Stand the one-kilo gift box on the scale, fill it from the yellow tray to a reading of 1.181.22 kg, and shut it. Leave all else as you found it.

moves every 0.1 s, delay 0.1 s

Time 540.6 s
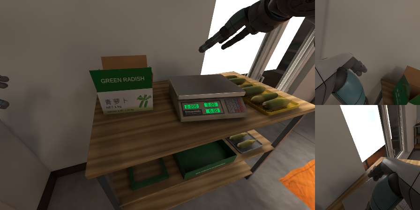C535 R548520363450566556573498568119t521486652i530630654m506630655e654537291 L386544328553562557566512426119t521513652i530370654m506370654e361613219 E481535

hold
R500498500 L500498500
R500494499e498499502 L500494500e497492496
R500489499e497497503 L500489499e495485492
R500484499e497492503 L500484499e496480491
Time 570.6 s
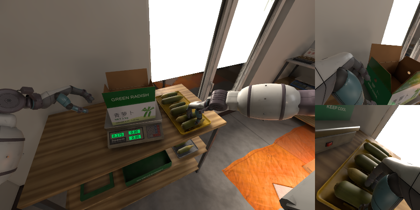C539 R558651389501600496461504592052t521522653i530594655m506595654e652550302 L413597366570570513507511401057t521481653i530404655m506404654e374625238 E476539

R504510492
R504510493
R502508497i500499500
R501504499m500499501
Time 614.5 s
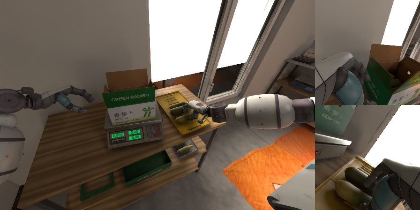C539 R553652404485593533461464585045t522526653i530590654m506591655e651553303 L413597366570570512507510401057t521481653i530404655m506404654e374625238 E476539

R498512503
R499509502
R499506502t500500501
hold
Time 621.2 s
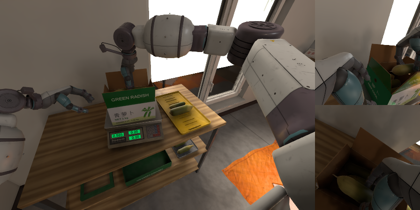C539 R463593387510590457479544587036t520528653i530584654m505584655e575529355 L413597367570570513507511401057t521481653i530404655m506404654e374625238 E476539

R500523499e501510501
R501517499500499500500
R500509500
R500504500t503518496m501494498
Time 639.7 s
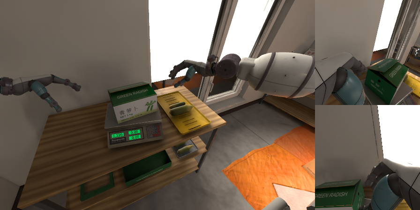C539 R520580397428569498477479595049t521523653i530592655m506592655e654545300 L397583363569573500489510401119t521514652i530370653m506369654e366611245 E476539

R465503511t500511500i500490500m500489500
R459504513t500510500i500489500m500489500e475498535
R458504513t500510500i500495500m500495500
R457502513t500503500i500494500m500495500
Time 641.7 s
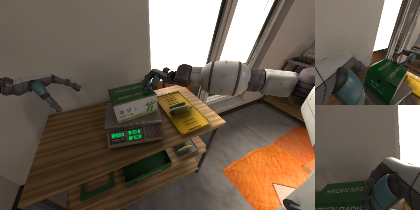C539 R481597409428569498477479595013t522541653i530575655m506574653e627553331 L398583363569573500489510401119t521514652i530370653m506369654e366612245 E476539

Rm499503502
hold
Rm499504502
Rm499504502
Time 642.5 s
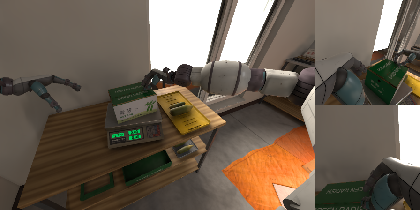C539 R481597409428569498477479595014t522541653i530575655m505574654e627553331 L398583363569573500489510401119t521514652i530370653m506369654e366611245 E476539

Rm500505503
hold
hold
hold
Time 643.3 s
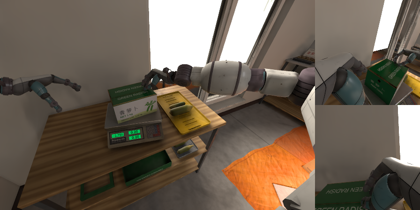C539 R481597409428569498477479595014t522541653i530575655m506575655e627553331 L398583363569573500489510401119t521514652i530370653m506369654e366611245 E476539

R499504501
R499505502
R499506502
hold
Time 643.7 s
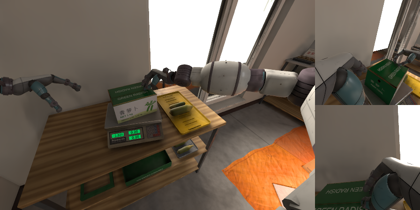C539 R481597410428569498477479595014t522541653i530575655m506575654e627553331 L398583363569573500489510401119t521514652i530370653m506369654e366611246 E476539

Rm499504502
hold
hold
hold
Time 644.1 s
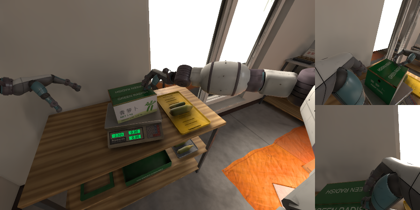C539 R481597410428569498477479595014t522541653i530575655m506575654e627553331 L398583363569573500489510401119t521514652i530370653m506369654e366611246 E476539

hold
hold
Rm499504503
hold
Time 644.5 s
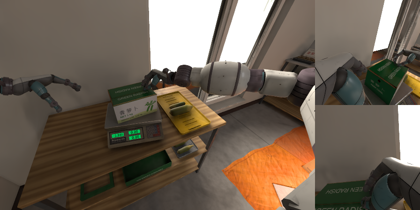C539 R481597410428569498477479595014t522541653i530575655m506575654e627553331 L398583363569573500489510401119t521514652i530370653m506369654e366611246 E476539

hold
hold
hold
hold
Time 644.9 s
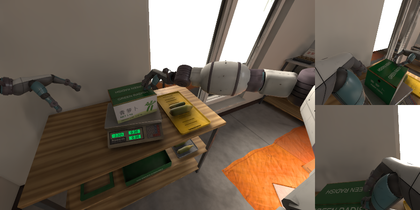C539 R481597410428569498477479595014t522541653i530575655m506575655e627553331 L398583363569573500489510401119t521514652i530370653m506369654e366611246 E476539

hold
hold
hold
hold
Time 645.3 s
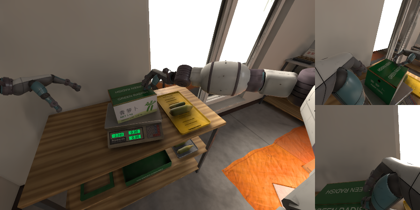C539 R481597410428569498477479595014t522541653i530575655m506575655e627553331 L398583363569573500489510401119t521514652i530370653m506369654e366611246 E476539

Rm499505502
hold
hold
hold
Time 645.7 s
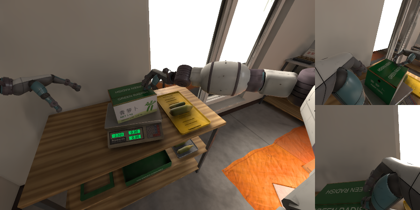C539 R481597410428569498477479595014t522541653i530575655m505575655e627553331 L398583363569573500489510401119t521514652i530370653m506369654e366611246 E476539

hold
hold
hold
Rm500505502
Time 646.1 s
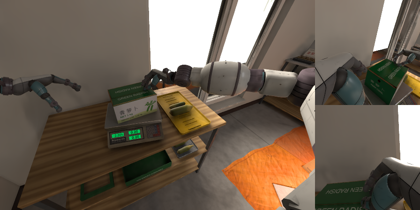C539 R481597410428569498477479595014t522541653i530575655m505575655e627553331 L398583363569573500489510401119t521514652i530370653m506369654e366611246 E476539

hold
hold
R500501501t500496500i500504500m499509501
R501497502t500493500i500507500m499514501
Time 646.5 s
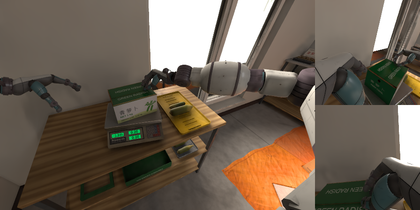C539 R481597410428569498478479595017t522540653i530576655m506578655e627553331 L398583363569573500489510401119t521514652i530370653m506369654e366611246 E476539

R503489503t500490500i500510500m500516500
R507481503t500489500i500511500
R515479502t500489500i500511500e509484493
R524482501t500490500i500510500m500504499
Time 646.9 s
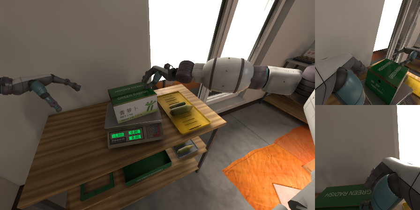C539 R484591411428569498478479595044t521527653i530589655m506593655e629549329 L398583363569573500489510401119t521514652i530370653m506369654e366611245 E476539

R533484502t500493500i500507500
R540488503
R542489504
R542489504
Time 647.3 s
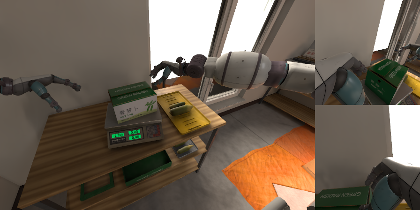C539 R500585412428569498478479595055t521521653i530596655m506596654e638545321 L397583363569573500489510401119t521514652i530370653m506369654e366611245 E476539

R539489503
R536490502
R529492502
R523494502
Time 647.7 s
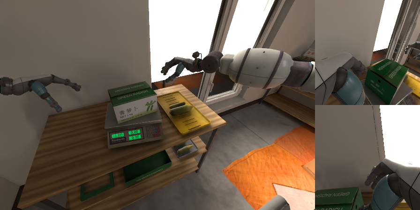C539 R515581413428569498478479595055t521521653i530596655m506596654e645545312 L397583363569573500489510401119t521514652i530370653m506369654e366611245 E476539

R515496502
R509498501
R504500500
hold
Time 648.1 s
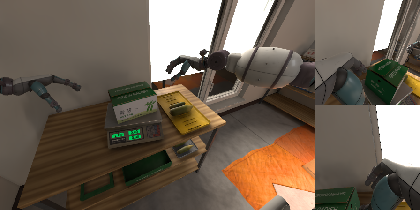C539 R520579413428569498477479595055t521521653i530596655m506596654e647545309 L398583363569573500489510401119t521514652i530370653m506369654e366611245 E476539

hold
R500500501
hold
hold
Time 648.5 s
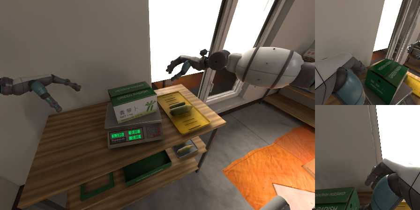C539 R520579413428569498477479595055t521521653i530596655m506596654e647545309 L398583363569573500489510401119t521514652i530370653m506369654e366611245 E476539

hold
hold
hold
hold
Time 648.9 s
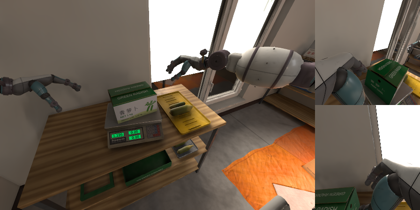C539 R520579413428569498477479595055t521521653i530596655m506596654e647545310 L398583363569573500489510401119t521514652i530370653m506369654e366611245 E476539

hold
hold
hold
hold
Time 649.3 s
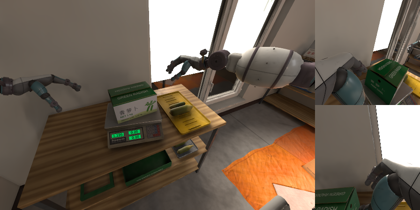C539 R520579413428569498477479595055t521521653i530596655m506596654e647545309 L398583363569573500489510401119t521514652i530370653m506369654e366611245 E476539

hold
hold
hold
hold
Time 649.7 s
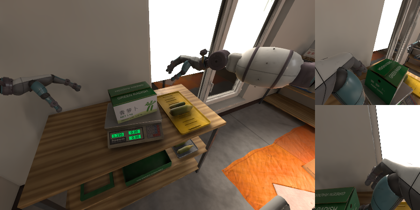C539 R520579413428569498477479595055t521521653i530596655m506596654e647545310 L398583363569573500489510401119t521514652i530370653m506369654e366611245 E476539

done
